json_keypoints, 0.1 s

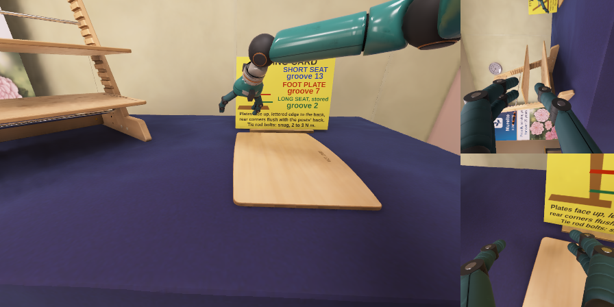R 612 -572 112, 62 -33 -71, -52 -85 -5, 102, tips 0 -61 146, 12 59 147, -12 58 147. L 491 229 211, 63 -77 -2, 3 4 -100, 25, tips 0 4 152, 12 -38 147, -12 -38 147. Base. Head -46 24. Camera 164 -66 235, 64 -66 -40, -72 -70 0
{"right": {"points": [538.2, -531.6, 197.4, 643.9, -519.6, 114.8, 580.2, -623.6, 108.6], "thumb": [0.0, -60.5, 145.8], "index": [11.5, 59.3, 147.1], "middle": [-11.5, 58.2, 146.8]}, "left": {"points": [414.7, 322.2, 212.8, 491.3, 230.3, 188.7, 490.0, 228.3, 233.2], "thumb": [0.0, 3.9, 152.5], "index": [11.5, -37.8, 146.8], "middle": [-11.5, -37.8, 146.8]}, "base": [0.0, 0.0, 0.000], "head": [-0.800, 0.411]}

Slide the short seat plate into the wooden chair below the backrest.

{"right": {"points": [549.8, -545.1, 176.2, 652.1, -539.0, 93.5, 595.6, -631.4, 87.9], "thumb": [0.0, -55.5, 145.8], "index": [11.5, 49.3, 147.1], "middle": [-11.5, 47.2, 146.8]}, "left": {"points": [414.8, 322.5, 212.4, 491.4, 230.6, 188.3, 490.1, 228.6, 233.0], "thumb": [0.0, 3.3, 152.2], "index": [11.5, -38.1, 146.5], "middle": [-11.5, -37.7, 146.8]}, "base": [0.1, 0.1, 0.000], "head": [-0.799, 0.410]}
